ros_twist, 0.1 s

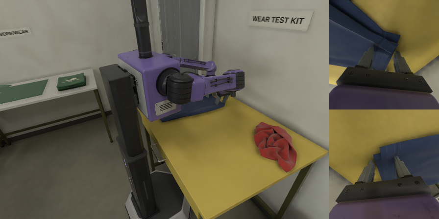R 582 9 864, -6 24 -97, -99 10 8, 56. L 595 121 869, -11 -23 -97, 99 -11 -9, 56. Base. Camera -258 -740 1502, 39 75 -53, 86 -50 -8

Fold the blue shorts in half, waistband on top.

right_twist: {linear: {x: -0.011, y: 0.006, z: -0.011}, angular: {x: 0.00, y: 0.00, z: 0.00}}
right_gripper: {position: 0.056}
left_twist: {linear: {x: 0.000, y: 0.000, z: 0.000}, angular: {x: 0.00, y: 0.00, z: 0.00}}
left_gripper: {position: 0.056}
cmd_vel: {linear: {x: 0.000, y: 0.000}, angular: {z: 0.00}}
